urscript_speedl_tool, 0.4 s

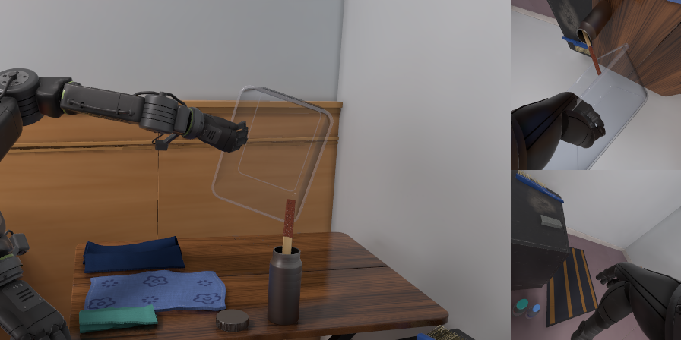R -247 402 651, 0 100 0, 93 0 -37, 81, tips 13 -10 103, 18 89 104, 3 90 105, -11 90 102, -24 88 86. L -31 189 1262, 47 -1 88, -79 -45 41, 0, tips 15 -36 103, 18 -46 104, 3 -43 105, -11 -42 102, -23 -42 91. Camera 1098, 1 21 98, 100 -5 0

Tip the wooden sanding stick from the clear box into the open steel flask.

speedl(in_tool([0.000, 0.000, 0.000, 0.00, 0.00, 0.00]), a=5) # right
rq_move(0) # right
set_thumb([0.000, 0.000, 0.000]) # right
set_index([0.000, 0.000, 0.000]) # right
set_middle([0.000, 0.000, 0.000]) # right
set_ring([0.000, 0.000, 0.000]) # right
set_little([0.000, 0.000, 0.000]) # right
speedl(in_tool([-0.036, -0.001, -0.050, 0.00, 0.00, 0.00]), a=5) # left
rq_move(255) # left
set_thumb([0.000, 0.000, 0.000]) # left
set_index([0.000, 0.000, 0.000]) # left
set_middle([0.000, 0.000, 0.000]) # left
set_ring([0.000, 0.000, 0.000]) # left
set_little([0.000, 0.000, 0.000]) # left
